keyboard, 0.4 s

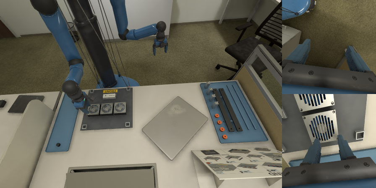R -394 768 423, 2 100 -2, 4 -2 -100, 44. L 117 776 952, 2 100 -1, 97 -2 26, 90. Base. Camera 1598, -5 83 56, 100 6 0

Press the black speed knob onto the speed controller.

R> a55 f5 s65 i1 j1
